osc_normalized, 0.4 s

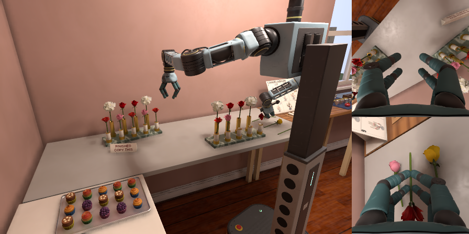R 332 -394 876, 18 -64 -75, -82 32 -47, 0, tips 19 -6 130, 19 7 130, -19 10 131, -19 -8 131. L 492 398 1135, 0 0 -100, 81 59 0, 35, tips 18 25 131, 19 -26 131, -19 -25 131, -19 26 131. Base. Camera -483 1040 1442, 77 -53 -35, -58 -81 -3

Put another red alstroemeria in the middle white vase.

[-0.263, 0.268, 0.232, 0.197, -0.404, -0.086, 1.00, 0.000, 0.000, 0.000, 0.000, 0.000, 0.000, 0.000, 0.000, 0.000, 0.000, 0.000, 0.000, 0.000, 0.000, 0.000, 0.000, 0.000, 0.000, 0.37, 0.000, 0.000, 0.000, 0.000, 0.000, 0.000, 0.000, 0.000, 0.000, 0.000, 0.000, 0.000, 0.000, 0.000, 0.000]
